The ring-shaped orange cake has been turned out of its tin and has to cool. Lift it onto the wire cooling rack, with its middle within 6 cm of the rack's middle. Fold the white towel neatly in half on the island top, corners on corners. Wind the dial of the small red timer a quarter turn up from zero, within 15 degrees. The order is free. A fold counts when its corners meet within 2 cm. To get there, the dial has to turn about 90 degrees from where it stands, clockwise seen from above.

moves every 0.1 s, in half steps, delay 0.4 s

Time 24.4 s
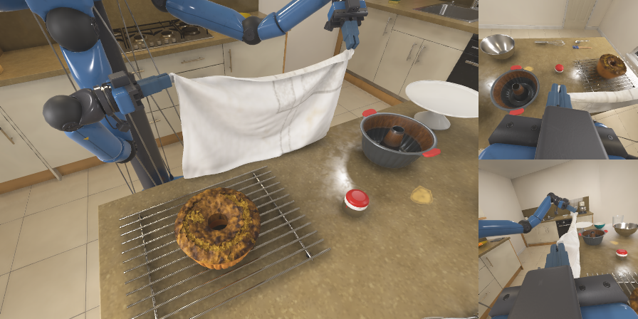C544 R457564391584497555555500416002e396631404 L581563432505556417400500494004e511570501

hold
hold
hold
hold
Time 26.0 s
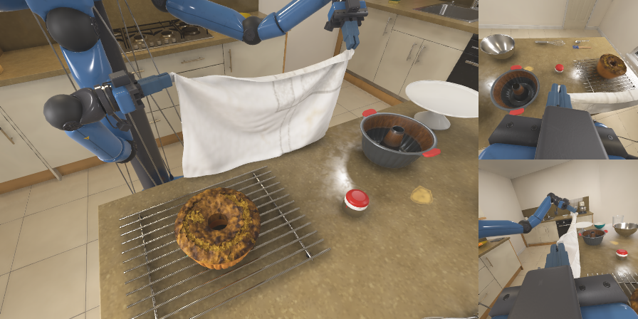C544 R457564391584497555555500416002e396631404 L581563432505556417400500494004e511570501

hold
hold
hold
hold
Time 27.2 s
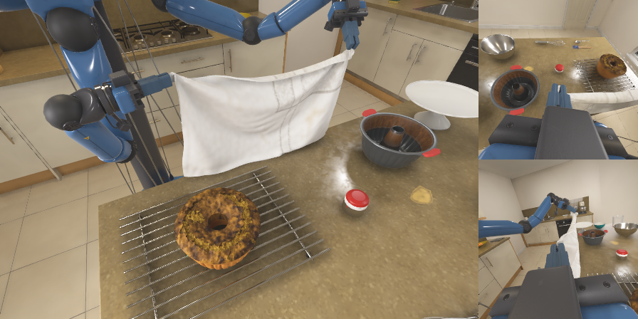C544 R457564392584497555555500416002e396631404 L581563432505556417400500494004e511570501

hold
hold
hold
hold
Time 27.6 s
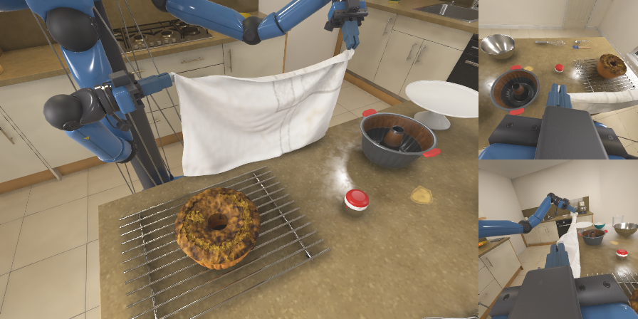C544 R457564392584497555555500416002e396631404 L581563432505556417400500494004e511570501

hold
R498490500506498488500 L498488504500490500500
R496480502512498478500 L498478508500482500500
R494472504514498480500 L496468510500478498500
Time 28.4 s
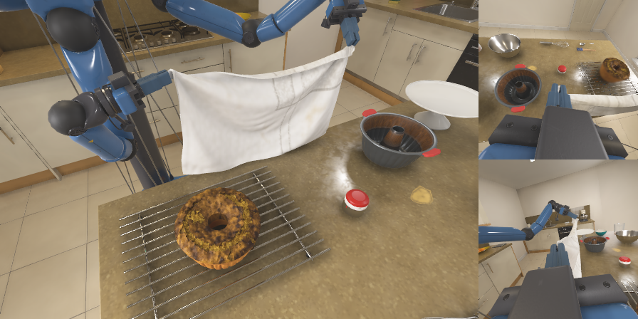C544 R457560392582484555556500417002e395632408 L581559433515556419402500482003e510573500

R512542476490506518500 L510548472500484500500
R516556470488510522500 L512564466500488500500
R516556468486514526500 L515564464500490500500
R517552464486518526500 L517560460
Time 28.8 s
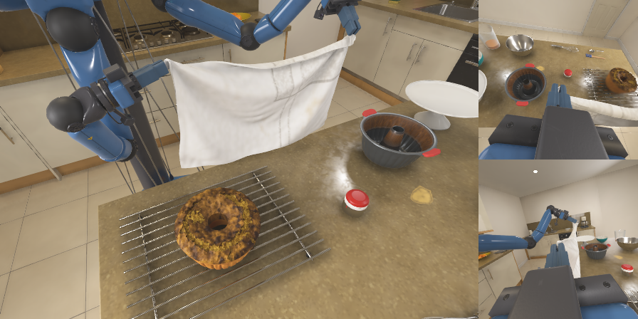C544 R456558391583484554555500416002e396631405 L581556433527556422406500467003e508576498

R519548458486522526500 L519558454
R521544452488522526500 L521556450498498498500
R523542448490522526500 L523554448498496498500
R525546444492524524500 L521552452500494500500
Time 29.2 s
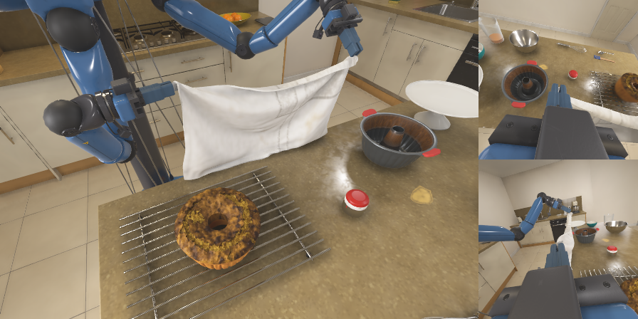C544 R460570384589504546546501411002e396631404 L584570425532556424408500461003e504582495

R525548440492524524500 L517550456500492500500
R523548440494524524500 L515550458500488498500
R523548440494524524500 L517550460500484498500
R523550442496524524500 L515550460498482498500
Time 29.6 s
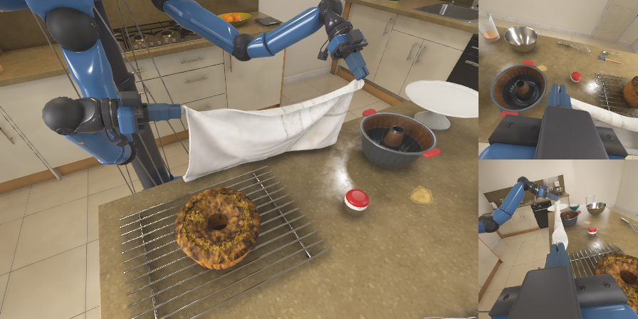C544 R465578374592522532533501405002e397630401 L588581415534556424409500460003e503581491

R521550448496524524500 L515550460494478496500
R514552466498524524500 L515550462492476496500
R504552488500524524500 L512550466490476494500
R496554506500524522500 L512548468488476490500
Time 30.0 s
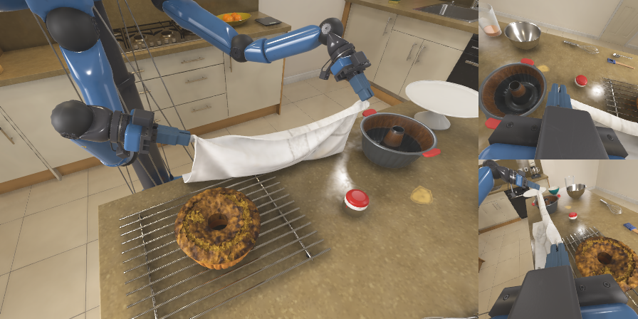C544 R471591359590542513514501401002e400629398 L592594404542555428413501450003e500580485

R494552516500524520500 L510548470488478488500
R494552516502524518500 L510548476488478490500
R494552516502522518500 L508550482490480492500
R492552518502518518500 L502548496494488494500
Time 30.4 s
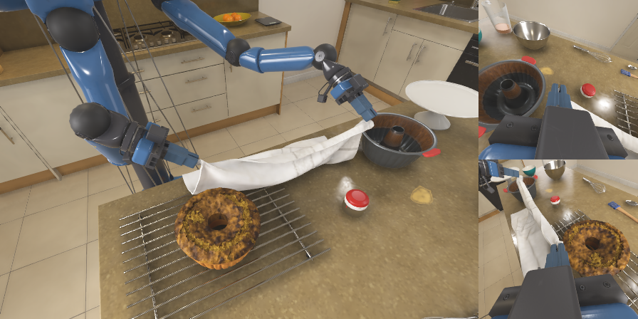C544 R472603355582557497496501400002e401630403 L595605396556548433423500436003e496583480

R492550522504516518500 L496546512500494500500
R492546526504514518500 L494542526504498504500
R490542532504510518500 L490536532506504508500
R485538538504508518500 L489530536510508510500
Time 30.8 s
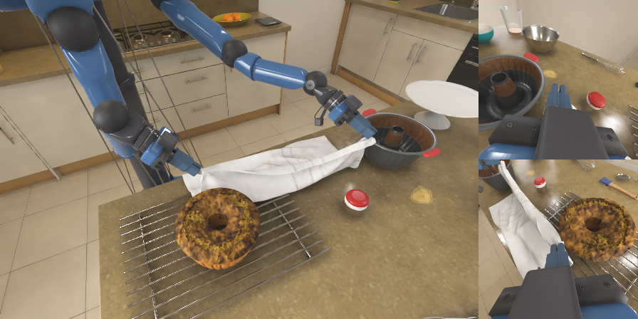C544 R471613358573567486481500402002e399632411 L597615392567540437432500427003e494582477

R481538542506510518500 L487524536512514510500
R479538542506512518500 L487522536512518512500
R481534542506514516500 L488518534514520512500
R483528536508518516500 L490516528514522512500
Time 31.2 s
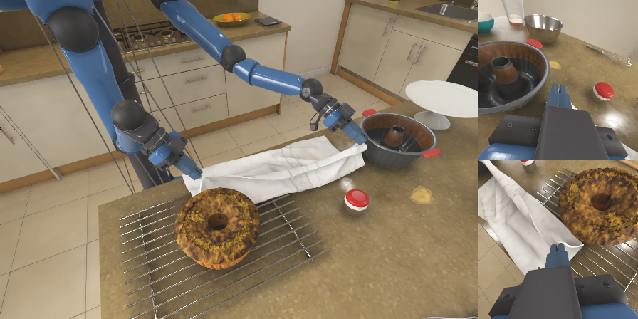C544 R469624365560578482472500404002e395633420 L595624399564546438430501428003e492589481

R488522528508520516500 L492512520514522512500
R494510514504512510500 L496504512508514508500
hold
L500500500
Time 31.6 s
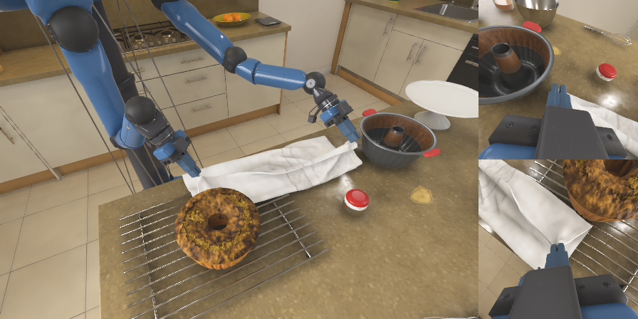C544 R465631373550585480463500407002e391633425 L592628405552556436422501438003e494590485

R498500500
hold
hold
hold
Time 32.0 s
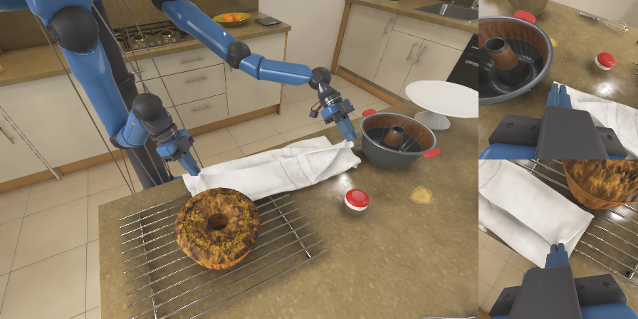C544 R464633376543588479456500410002e390633425 L592630407544561434417500444003e497586486

hold
R500500498 L498498498
hold
hold
hold
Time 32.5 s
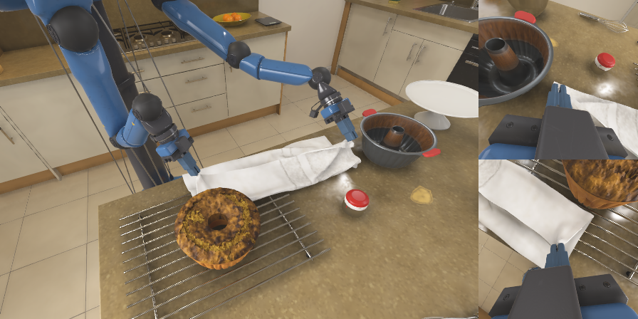C544 R464633376543588479456500410002e390633425 L592630407544561434417500444003e497586486

hold
R494504506500488502500 L498500506502506500500
R488508512500476502500 L494500510502510500500
R482514518502472500500 L490500516500512500500
R478518524502472500500 L488500520500514500500
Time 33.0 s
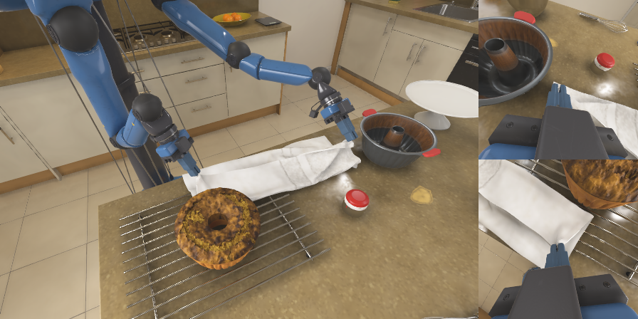C544 R464633376543588479456500410002e390633425 L592629407544561434417500444003e497586486

R478518526500472502500 L488500522500514500500
R478518524500472502500 L486500522500514500500
R478518524500478504500 L488500522500512500500
R478518524500484506500 L488502520500510500500
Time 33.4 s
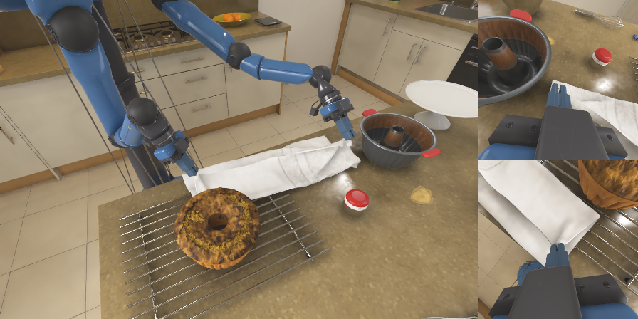C544 R460636379546588489475501403002e386633429 L590630410538562431413501452003e497588489

R478518522502492508500 L488502520
R480518520502502510500 L488504518
R486520518502512512500 L492512514498502500500
R492520512502520512500 L496518508
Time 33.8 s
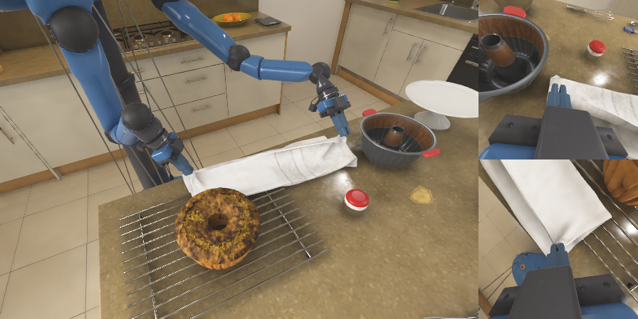C544 R456641385544590496491500400002e382633433 L587630415532562428409501459003e496592492

R496520508502524510500 L498522506498500500500
R496520508500526506500 L498524504496500498500
R496516506500526504500 L498520504492500496500
R496512506500524502500 L498514504490500496500
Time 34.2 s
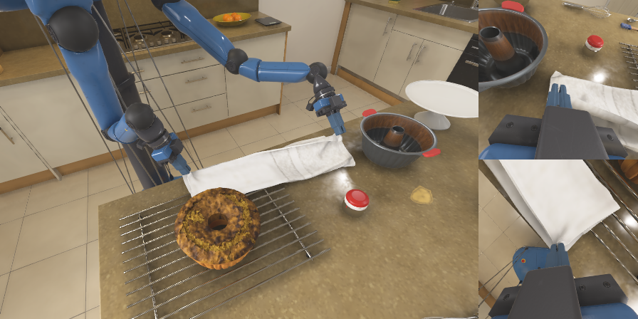C544 R453644388538592495486501401002e379632435 L585632418531561428408500460003e495596494

R498506504500514500500
hold
hold
R498500498
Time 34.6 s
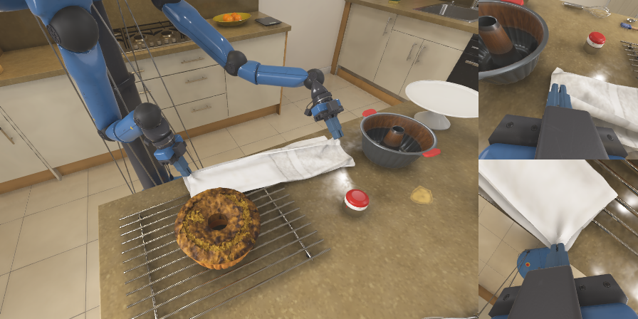C544 R452648390532594489467500406002e375631435 L585637419533558425408500460003e494598496

L500500500
hold
hold
hold
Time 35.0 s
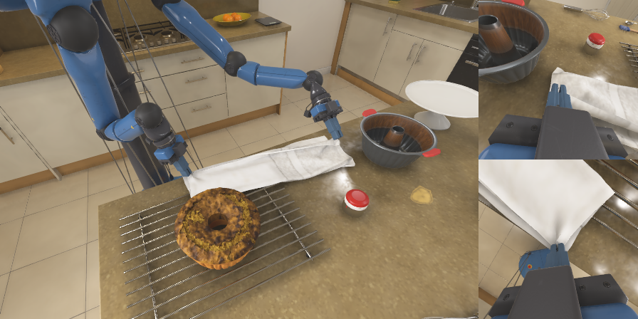C544 R452649390532594488464500407002e374631436 L585637419533556424408500460003e493599496

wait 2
R500500500500500502532 L500498500500500498540
L500498500500500498540
R498500500500502500500 L500500500500500500540
L500500500500500500540
L500500500500502500533
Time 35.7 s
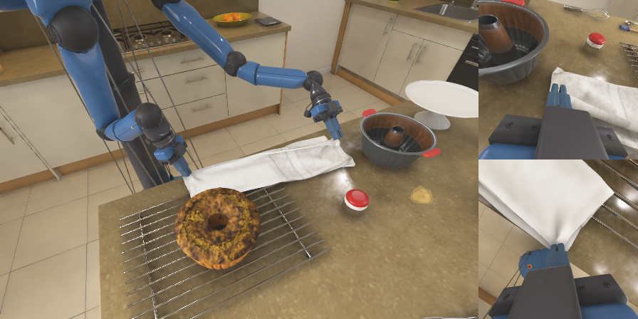C544 R452649390532594488464500407002e374631436 L585637419533556424408500460003e493599496

hold
L500498500500500500500
hold
L498500500
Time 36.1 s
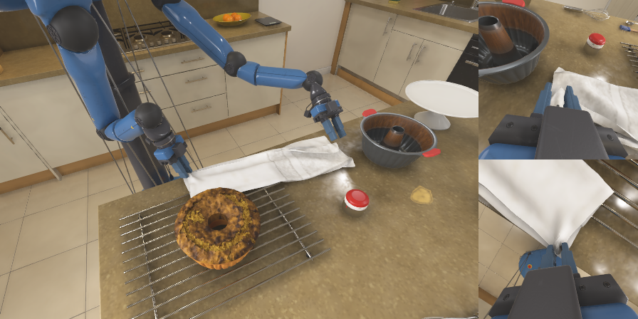C544 R452649390532594487463500407030e374631436 L585637419533556424408500460042e493599496

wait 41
R500494500500496500500 L498496502506500502500
R502486500500490500500 L498492504518500508500
R504476496500488500500 L496484508524500510500
R508468490500490500500 L494478514524500510500
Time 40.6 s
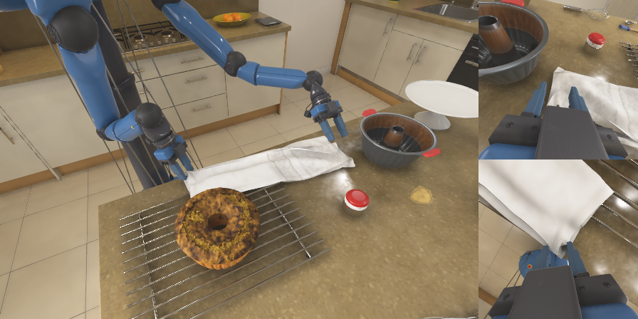C544 R452649390531594487463500407034e374631436 L585637419533556424408500460046e493599496

R518464482500492496500 L490476522522500510500
R528464472496496490500 L488472528520500508500
R537464465494504486500 L486472534518500508500
R541464459496512486500 L483470536518500508500
